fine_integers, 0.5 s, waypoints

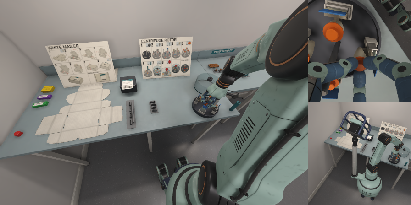R 307 -233 970, -1 9 -100, -24 97 9, 10, tips 0 -11 146, 12 7 146, -12 7 146. Base. Head -17 53. Camera 44 189 1477, 58 -18 -80, -29 -96 0
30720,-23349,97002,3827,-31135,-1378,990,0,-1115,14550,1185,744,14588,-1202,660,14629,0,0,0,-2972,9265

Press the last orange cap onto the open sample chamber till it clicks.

30630,-23191,97229,3825,-31085,-1448,0,0,-9,13946,-417,-170,13628,413,-243,13650,2,8,2,-2972,9261
